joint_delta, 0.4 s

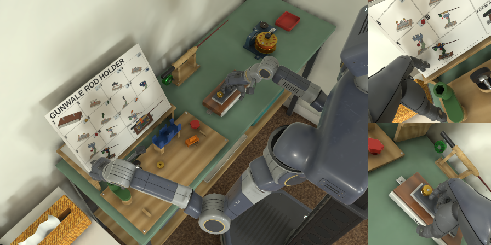R joints 74 9 -83 102 12 -66 -4, 465 -161 55, 0 0 -100, 97 25 0, 43, tips 15 5 124, 14 84 126, 6 44 74, -10 40 66, -22 39 59. L joints 53 38 -29 74 33 -74 -24, 549 449 129, 0 0 -100, -100 -1 0, 96, tips 16 12 123, 24 -106 124, 7 -106 125, -10 -40 66, -22 -39 60. Torso joints 663. Base. Camera 22 683 1252, 35 -42 -83, -77 -64 0

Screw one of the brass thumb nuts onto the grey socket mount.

R584459432514480492469501t500500500i503503500m500500500r500500500l500500500 L500500500499501500499500t500500500i500500500m500499500r500500499l500500499 B500500500
